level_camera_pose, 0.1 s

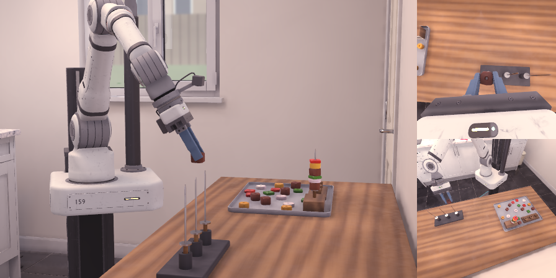R -25 202 1361, 49 87 -5, -11 0 -99, 29. Base. Camera 432, 0 12 99, 100 0 0
R494550590549587495489500401029 B500500500

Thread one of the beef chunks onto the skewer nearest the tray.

R497552590549587495489500401027
